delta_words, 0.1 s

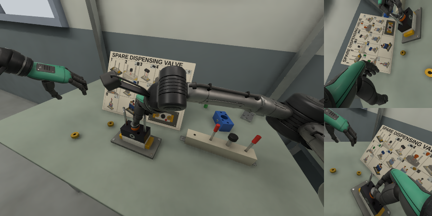R -73 258 276, -33 94 1, -17 -7 98, 1, tips 15 36 124, 16 59 125, 6 45 63, -10 43 56, -22 42 51. L -348 239 388, -11 92 37, -88 8 -46, 70, tips 15 -5 125, 21 -89 126, 4 -89 125, -12 -90 122, -28 -91 109. Base. Head -16 22. Camera 375, 4 59 81, 100 -7 0

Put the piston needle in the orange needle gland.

R up 10 tipaway 0 open 2t500498500i500501500m500500500r500500500l500500500 L right 0 open 1t500500500i500500500m500500500r500500500l500499500 B500500500
